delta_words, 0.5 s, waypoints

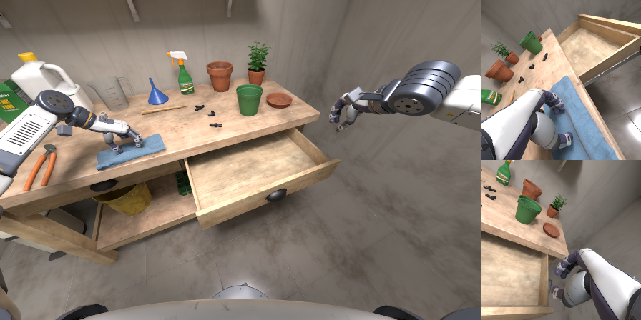R 310 294 437, -1 98 21, -3 -21 98, 22, tips 15 28 124, 24 65 125, 6 65 125, -10 40 66, -22 40 59. L -438 424 466, -2 100 1, -86 -1 -51, 44, tips 15 -17 125, 24 -76 125, 6 -77 125, -10 -40 66, -22 -39 60. Base. Camera 607, 0 73 68, 100 0 0

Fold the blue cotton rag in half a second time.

R right 0 tipaway 0 open 1t500500500i500499501m500500500r500500500l500500500 L down 10 near 1t500500500i499500500m500500500r500500500l500500500 B500500500
